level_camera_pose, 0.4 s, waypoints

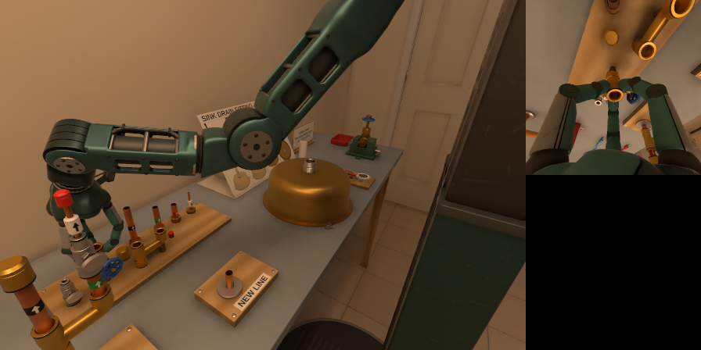R -333 368 408, 0 100 0, 81 0 -59, 18, tips 0 -15 150, 15 9 151, -17 10 152. Base. Camera 467, 0 44 90, 100 -1 0
R417592352500600500581500441018t500500500i500500500m500500500 B500500500

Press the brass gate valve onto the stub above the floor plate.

R417587352500600500581500441033t500531479i459478462m543476459
